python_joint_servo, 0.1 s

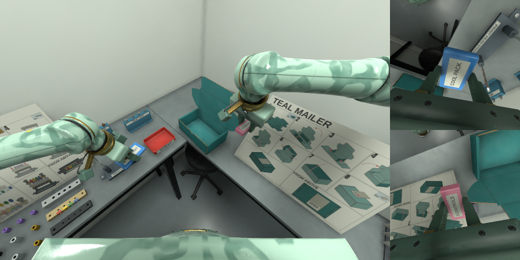R joints 100 37 -93 118 123 -122 172, 431 -175 226, 19 -22 -96, 77 64 0, 31. L joints 60 68 -71 137 86 -90 65, 371 234 135, 29 -16 -94, 50 87 1, 56. Torso joints 391. Base. Head 0 50. Camera 126 0 564, 64 0 -77, 0 -100 0
right.servo_j([1.746, 0.652, -1.630, 2.059, 2.146, -2.137, 3.000])
right.gripper.move(0.031)
left.servo_j([1.050, 1.190, -1.231, 2.394, 1.507, -1.562, 1.133])
left.gripper.move(0.056)
torso.move(0.391)
base.move(0.000, 0.000, 0.000)
head.move(0.000, 0.871)

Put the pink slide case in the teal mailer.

right.servo_j([1.683, 0.543, -1.627, 1.912, 2.071, -2.110, 2.952])
right.gripper.move(0.028)
left.servo_j([1.050, 1.191, -1.230, 2.391, 1.508, -1.559, 1.128])
left.gripper.move(0.052)
